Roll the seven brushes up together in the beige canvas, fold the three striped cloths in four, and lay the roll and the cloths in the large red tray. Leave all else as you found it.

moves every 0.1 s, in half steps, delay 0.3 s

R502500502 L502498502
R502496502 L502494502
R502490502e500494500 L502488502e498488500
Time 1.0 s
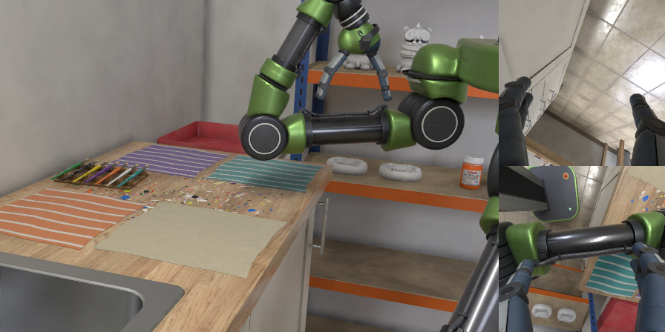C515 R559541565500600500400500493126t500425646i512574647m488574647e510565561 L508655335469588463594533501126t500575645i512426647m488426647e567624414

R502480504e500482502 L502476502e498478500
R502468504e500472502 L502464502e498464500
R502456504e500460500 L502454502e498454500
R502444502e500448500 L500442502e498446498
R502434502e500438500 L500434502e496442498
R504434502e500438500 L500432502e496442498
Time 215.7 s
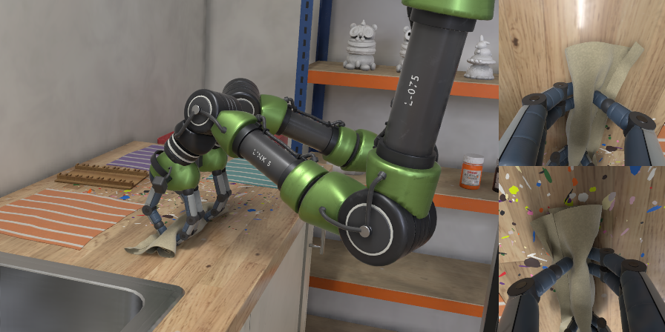C515 R481598521502600500595498470016t500480644i512513646m488512646e580564527 L471598491502600499405502530012t500520644i512491647m488490646e548564430

R504498500i500491496m500492497 L502496498t500497499i500504498
R502498500t500504499i500496499m500495498 Lt500496499i500503498m500504498
R502496500t500500501i500500501m500498500 L500494500t500495499i500504499m500504499
R502496500t500499501i500501501 L502494500t500495499i500504499m500505499
R502494500t500500501 L502492500t500495498i500504498m500505498
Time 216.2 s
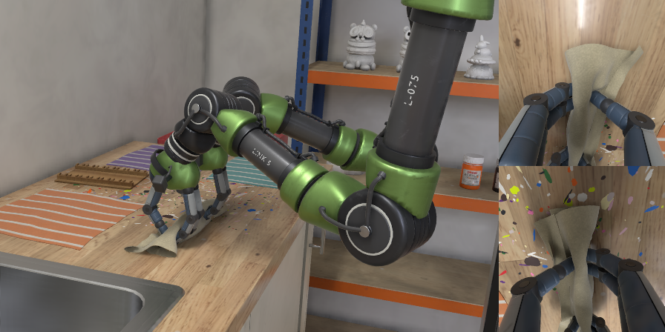C515 R482597521502600500595498470006t500486643i512507644m488510645e580564527 L471597490502600499405502530009t500518644i512494646m488491646e548564430

Ri500499500m500498500 Lt500494498i500506498m500507498
R500494500t500502500i500498500 L502494500t500493498i500506497m500507497
Rt500503499i500497499m500497499 L502494500
Rt500504499i500496499m500496499 Lt500494498i500505498m500505498
R502498500t500505498m500495498 Lt500494498i500505498m500506498
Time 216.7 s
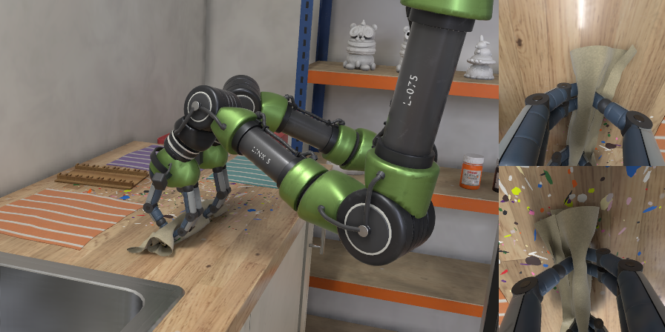C515 R482596521502600500595498470007t500485644i512508645m488509646e580564527 L471596490502600499405502530002t500514643i512497645m488495645e548564430

Rt500506498i500495498m500495498 Lt500493498i500506498
Rt500507498i500495498m500494498
Ri500494498
Rt500508497i500493497m500493497 Lt500493498i500507498m500506498
Rt500509497i500492497m500492497
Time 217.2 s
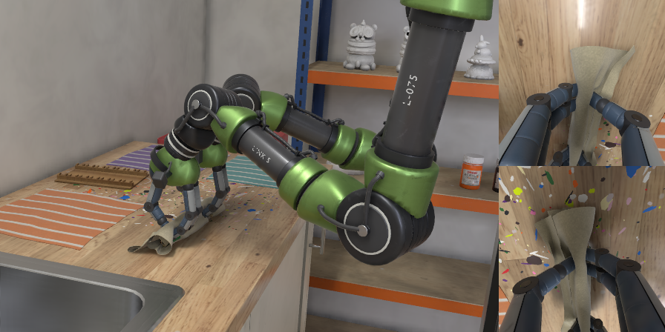C515 R481596521502600500595498470004t500486644i512506645m488507645e579564527 L471596490502600499405502530000t500512643i512498644m488497645e548564430

Li500507497
Lt500492497i500508497m500507497
Rt500510496
hold
Lm500507497
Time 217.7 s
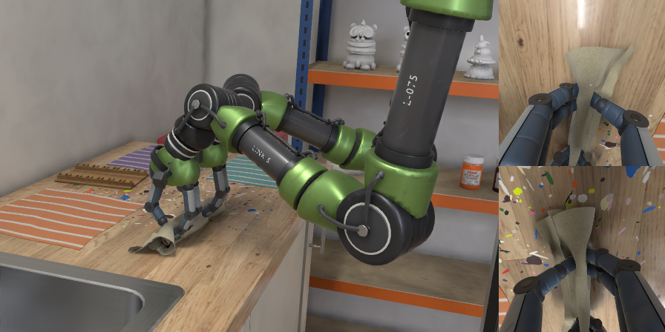C515 R481596521502600500595498470003t500486644i512506646m488507646e579564527 L471595490502600499405502530000t500512643i512499645m488497645e548564430

hold
hold
hold
hold
Li500508496
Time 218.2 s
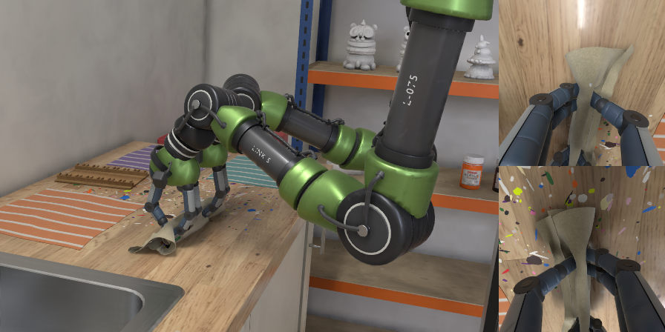C515 R481596521502600500595498470003t500487644i512506646m488507646e579564527 L471595490502600499405502530000t500512643i512499646m488498645e548564430

hold
hold
hold
hold
hold
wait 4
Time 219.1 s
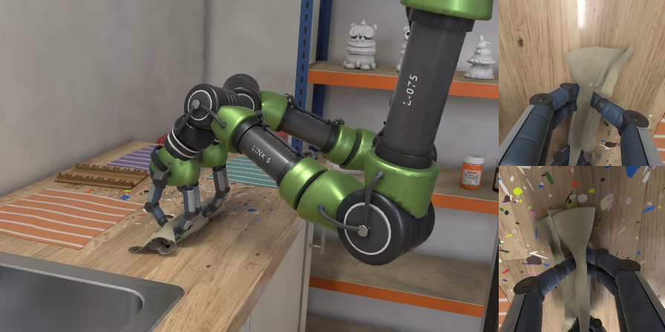C515 R481596521502600500595498470003t500487644i512506646m488507646e579564527 L471595490502600499405502530000t500512643i512499646m488498645e548564430

hold
hold
hold
hold
hold
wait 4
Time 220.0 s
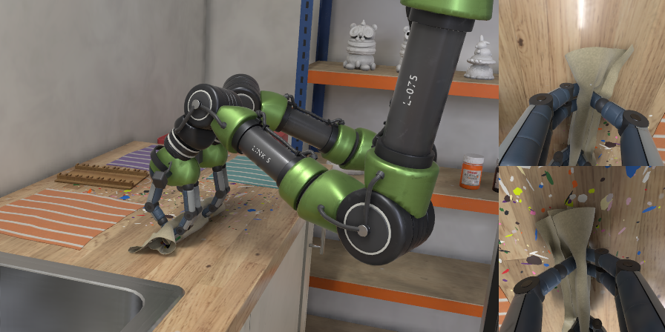C515 R481596521502600500595498470003t500487644i512506646m488507646e579564527 L471595490502600499405502530000t500512643i512499646m488498645e548564430

hold
Lm500507497
hold
hold
hold
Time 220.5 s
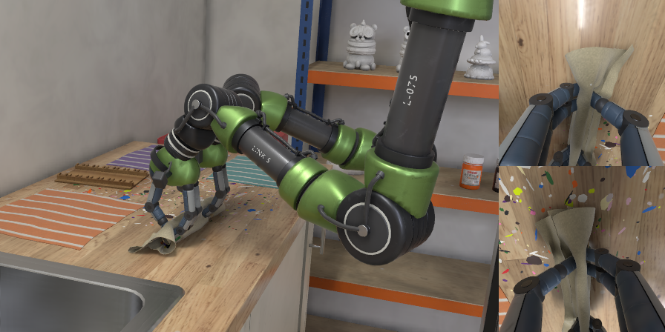C515 R481596521502600500595498470003t500487644i512506646m488507646e579564527 L471595490502600499405502530000t500512643i512499646m488498645e548564430

hold
hold
Rm500492496
hold
hold
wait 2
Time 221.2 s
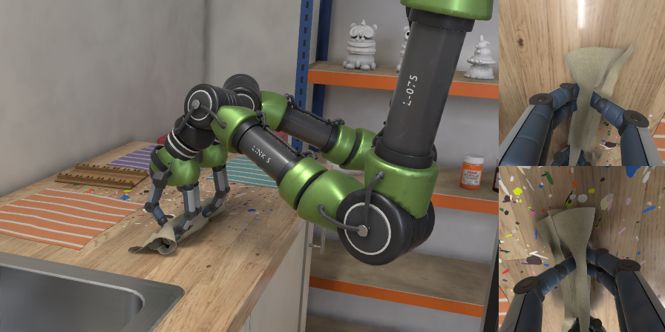C515 R481596521502600500595498470003t500487644i512506646m488507646e579564527 L471595490502600499405502530000t500512643i512499646m488498645e548564430

hold
hold
hold
hold
hold
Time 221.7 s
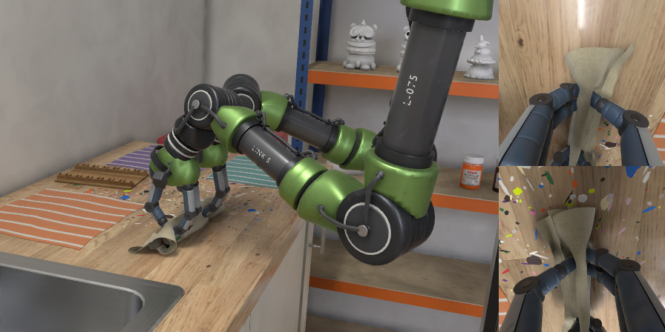C515 R481596521502600500595498470003t500487644i512506646m488507646e579564527 L471595490502600499405502530000t500512643i512499646m488498645e548564430

hold
hold
hold
hold
hold
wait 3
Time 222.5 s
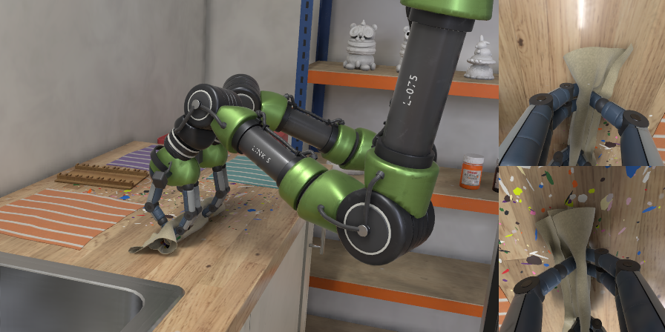C515 R481596521502600500595498470003t500487644i512506646m488507646e579564527 L471595490502600499405502530000t500512643i512499646m488498645e548564430

hold
hold
hold
hold
hold
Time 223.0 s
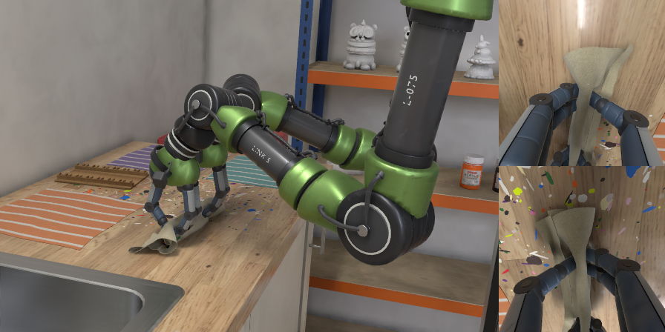C515 R481596521502600500595498470003t500487644i512506646m488507646e579564527 L471595490502600499405502530000t500512643i512499646m488498645e548564430

R502496498 L502498500
Rt500513494i500489495m500489495 L502496500t500488495i500510495m500510495
R502492500 L502494500i500511495
R502492500 L502492500
R502490500498500498500m500488495 L502490500m500510495
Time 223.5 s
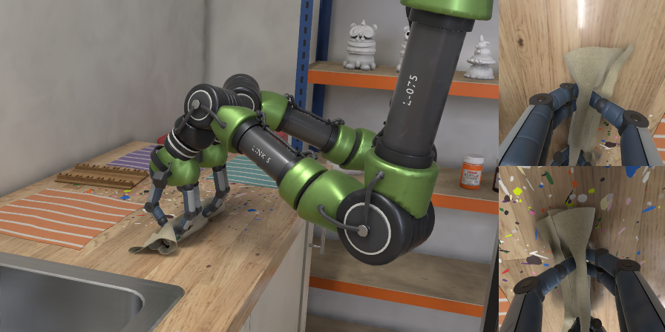C515 R482595521502600500595498470003t500487644i512506646m488507646e579564527 L471595490502600499405502530000t500512643i512499646m488498645e548564430

R502488500 L502488498500500498500i500511494
R502488500 L502486498t500488494
R504486500 L502486498
R504488498 L502486500
R504488498500500498500 L502488500500500498500t500488495
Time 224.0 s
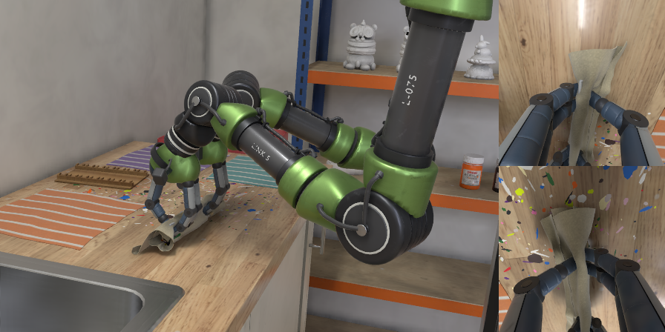C515 R482594521503600499595497470002t500488643i512506646m488508646e578564527 L471594490503600499405503530000t500511643i512499646m488498645e547564431

R504488498 L502488500
R502488500 L502488498
R502488500 L502488498
R502488500 L502488498498500498500
R504488500500500498500 L504490500
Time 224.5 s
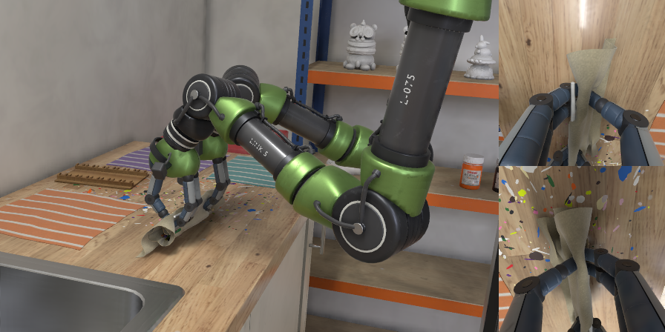C515 R482592521504600499595496470001t500489643i512505646m488507647e577564527 L471591490504600499405504530000t500511643i512499645m488498645e546564431

R504488500 L504490500
R502492500
hold
hold
hold
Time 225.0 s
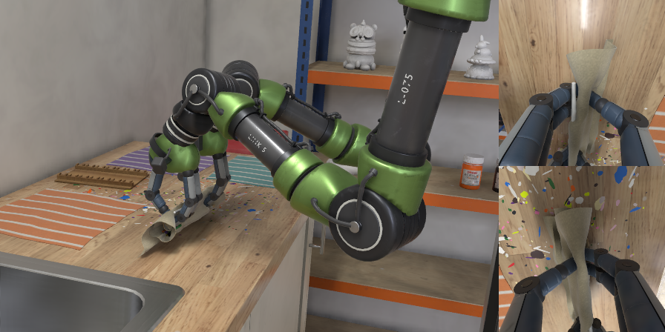C515 R482590521505600499595495470001t500489643i512505646m488507647e576564526 L471589490505600498405505530000t500511643i512499645m488499645e545564432

hold
hold
hold
hold
hold
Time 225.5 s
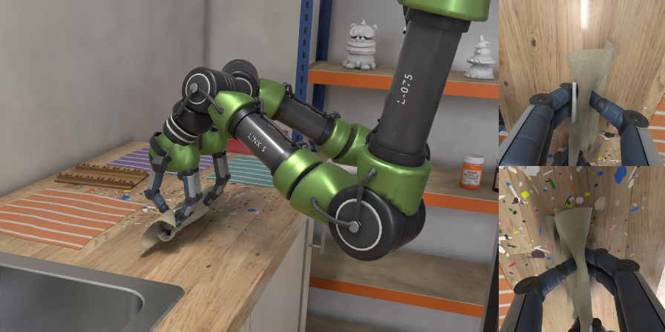C515 R482589521505600499595495470000t500489642i512505645m488507646e576564526 L471589490505600498405505530000t500511643i512499645m488499645e545564432

hold
hold
hold
hold
hold
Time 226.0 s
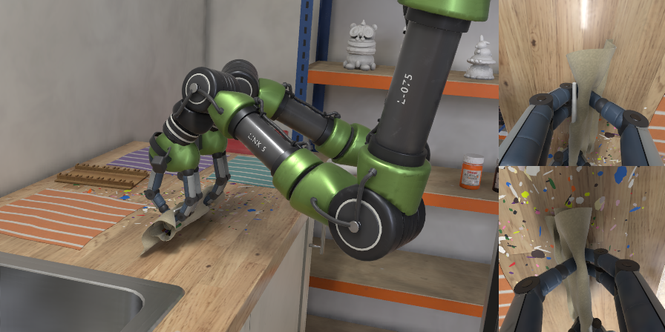C515 R482589521505600499595495470000t500489642i512505645m488507646e576564526 L471589490505600498405505530000t500511643i512499645m488499645e545564432

hold
hold
hold
hold
hold
hold
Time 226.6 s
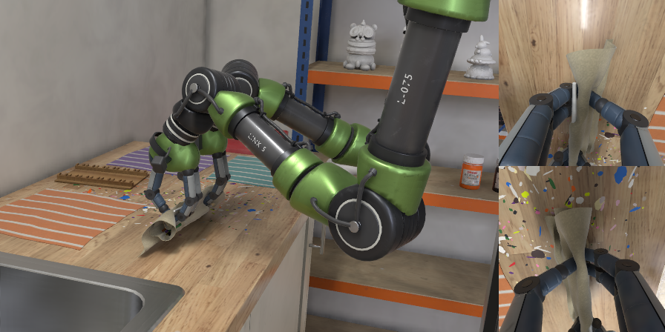C515 R482589521505600499595495470000t500489642i512505645m488507646e576564526 L471589490505600498405505530000t500511643i512499645m488499645e545564432

hold
hold
hold
hold
hold
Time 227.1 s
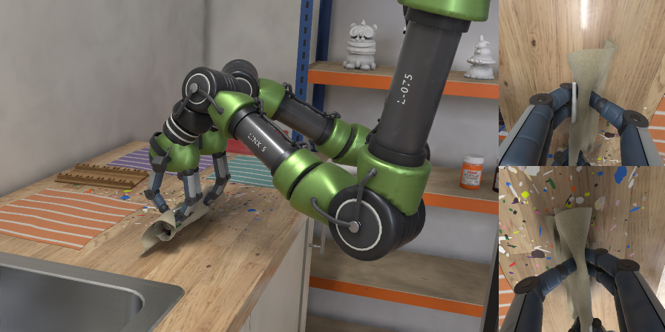C515 R482589521505600499595495470000t500489642i512505645m488507646e576564526 L471589490505600498405505530000t500511643i512499645m488499645e545564432

hold
hold
hold
hold
hold
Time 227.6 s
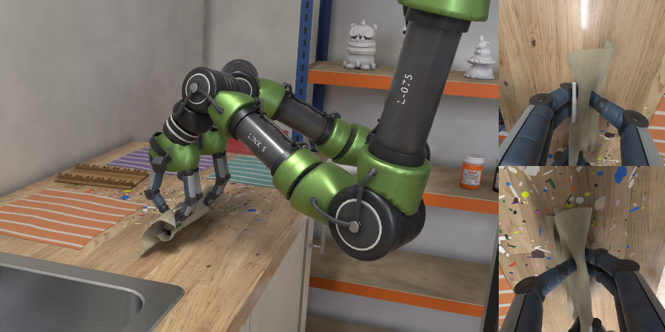C515 R482589521505600499595495470000t500489642i512505645m488507646e576564526 L471589490505600498405505530000t500511643i512499645m488499645e545564432

hold
hold
hold
hold
hold
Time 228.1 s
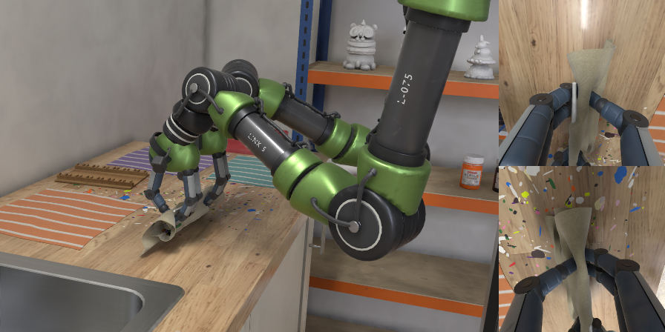C515 R482589521505600499595495470000t500489642i512505645m488507646e576564526 L471589490505600498405505530000t500511643i512499645m488499645e545564432

hold
hold
hold
hold
hold
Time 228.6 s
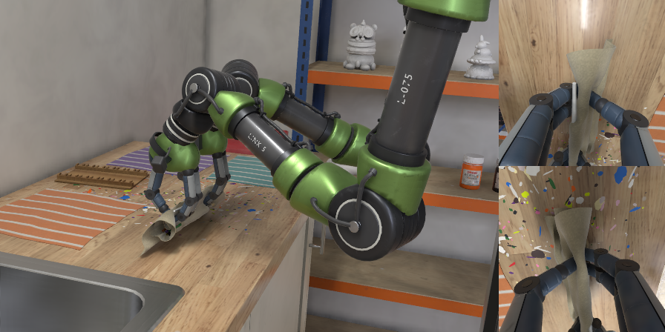C515 R482589521505600499595495470000t500489642i512505645m488507646e576564526 L471589490505600498405505530000t500511643i512499645m488499645e545564432

hold
hold
hold
hold
hold
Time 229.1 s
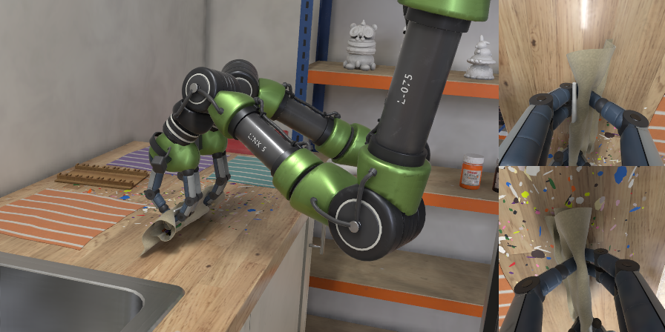C515 R482589521505600499595495470000t500489642i512505645m488507646e576564526 L471589490505600498405505530000t500511643i512499645m488499645e545564432

hold
hold
hold
hold
hold
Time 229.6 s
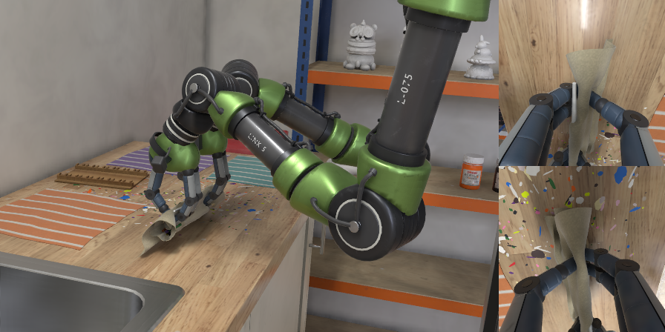C515 R482589521505600499595495470000t500489642i512505645m488507646e576564526 L471589490505600498405505530000t500511643i512499645m488499645e545564432

hold
hold
hold
hold
hold
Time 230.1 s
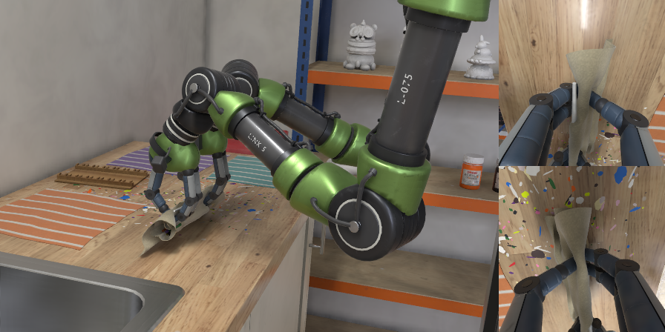C515 R482589521505600499595495470000t500489642i512505645m488507646e576564526 L471589490505600498405505530000t500511643i512499645m488499645e545564432

hold
hold
hold
hold
hold
hold
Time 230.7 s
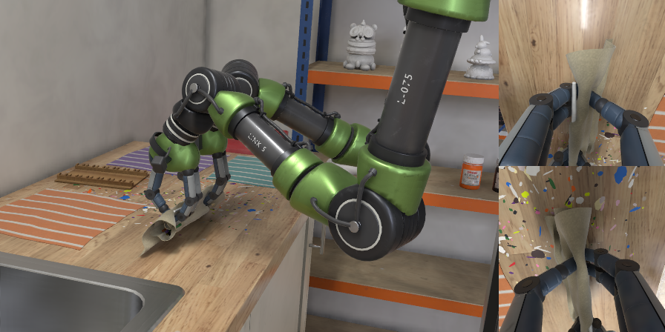C515 R482589521505600499595495470000t500489642i512505645m488507646e576564526 L471589490505600498405505530000t500511643i512499645m488499645e545564432

hold
hold
hold
hold
hold
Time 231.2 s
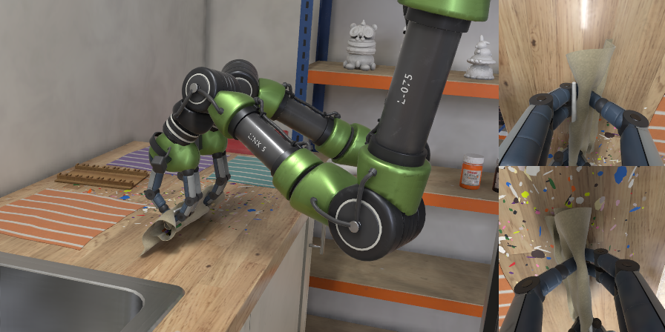C515 R482589521505600499595495470000t500489642i512505645m488507646e576564526 L471589490505600498405505530000t500511643i512499645m488499645e545564432

hold
hold
hold
hold
hold
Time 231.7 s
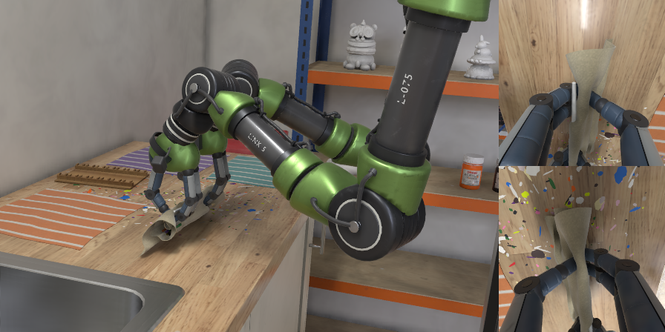C515 R482589521505600499595495470000t500489642i512505645m488507646e576564526 L471589490505600498405505530000t500511643i512499645m488499645e545564432

hold
hold
hold
hold
hold
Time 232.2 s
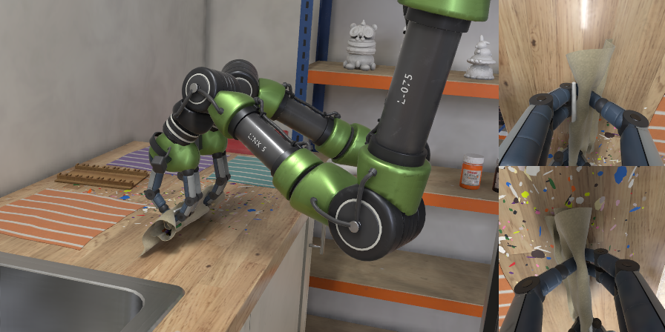C515 R482589521505600499595495470000t500489642i512505645m488507646e576564526 L471589490505600498405505530000t500511643i512499645m488499645e545564432

hold
hold
hold
hold
hold
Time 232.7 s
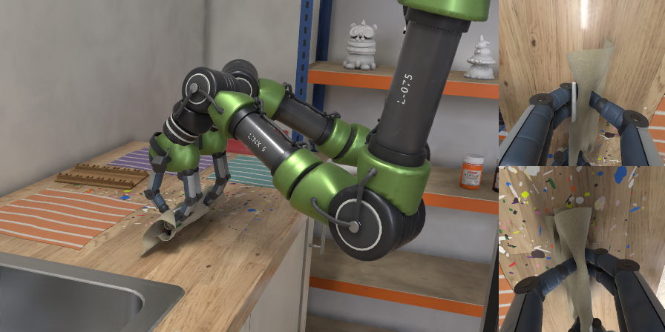C515 R482589521505600499595495470000t500489642i512505645m488507646e576564526 L471589490505600498405505530000t500511643i512499645m488499645e545564432

hold
hold
hold
hold
hold
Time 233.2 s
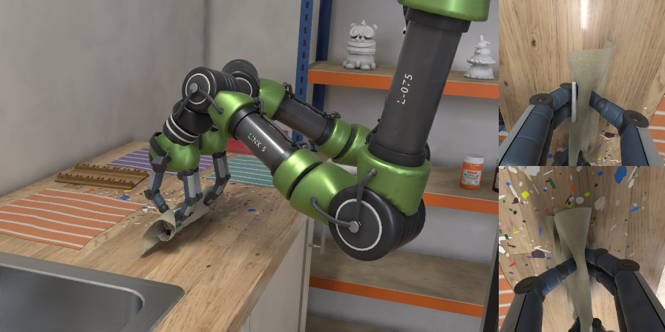C515 R482589521505600499595495470000t500489642i512505645m488507646e576564526 L471589490505600498405505530000t500511643i512499645m488499645e545564432

hold
hold
hold
R504496500 L504496498
R508492497 L506492498
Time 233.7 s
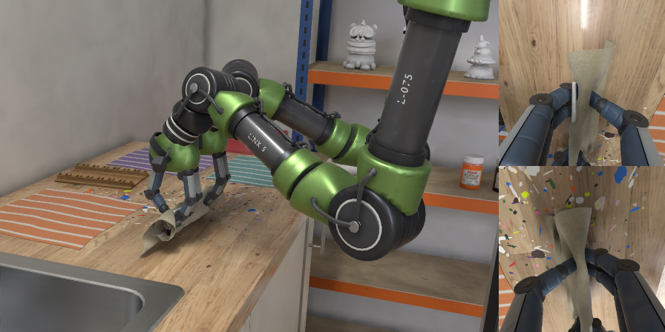C515 R482589521505600499595495470000t500489642i512505645m488507646e576564526 L471589490505600498405505530000t500511643i512499645m488499645e545564432

R512488497500500498500 L510488495500500498500
R514484495 L514484495
R518482495498500496500 L520482495500500496500
R520478495 L524480492
R524478492498500496500 L526478492498500496500
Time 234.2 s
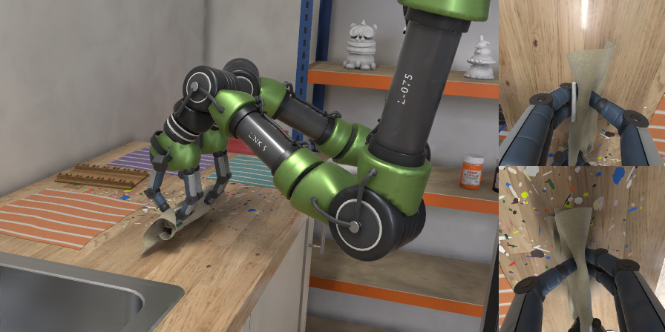C515 R483588521505600499595495470000t500489642i512505645m488507646e576564526 L472588490505600498405505530000t500511643i512499645m488499645e545564432

R526478492 L528478492498500496500
R528480492500500496500 L529480490498500494500
R528482492500500496500 L529482490
R530484492498500494500 L531486490500500496500
R531486490 L531486490500500496500
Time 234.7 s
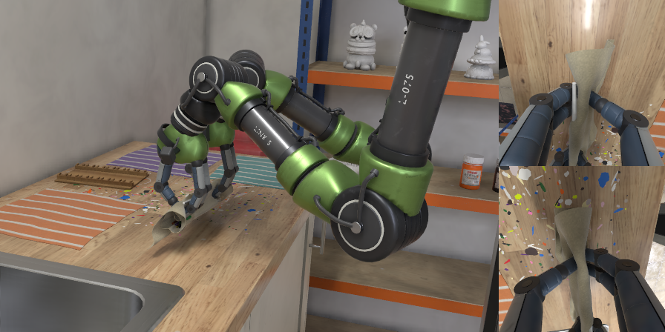C515 R486585519507600498595492470000t500489642i512505645m488507646e577564526 L476585489507600498405508530000t500511643i512499645m488499645e546564432

R531488490498500496500 L531488490
R531490490 L531488490498500496500
R531490490500500496500 L533490490
R533490490 L533490490
R533492490500500496500 L533492490500500496500
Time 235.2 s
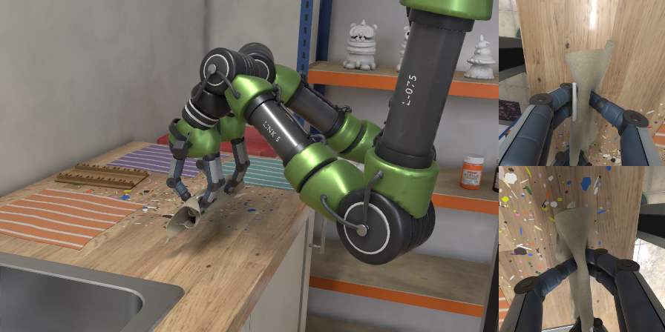C515 R492582518510599497595490470000t500489642i512505645m488507646e579564526 L482581487510599497405510530000t500511643i512499645m488499645e548564430

R533492490 L533492490
R531492490498500496500 L533494490500500496500
R531494490 L533496488
R530496492 L531496490
R528498492500500498500 L528496492498500498500
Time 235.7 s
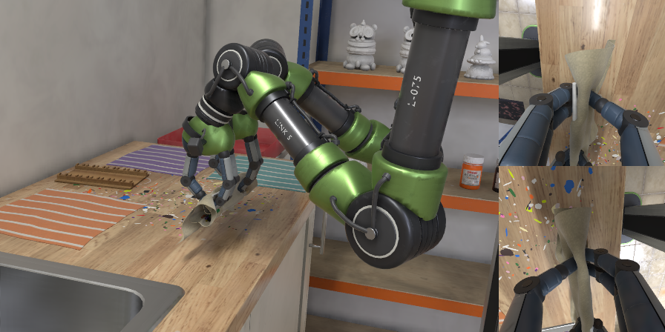C515 R499580516512599497595487471000t500489642i512505645m488507646e582565527 L488580485512599496405513530000t500511643i512499645m488499645e551565428

R522498495 L522498493
R516498495500500498500 L516498495
R510498497
L506498498
hold
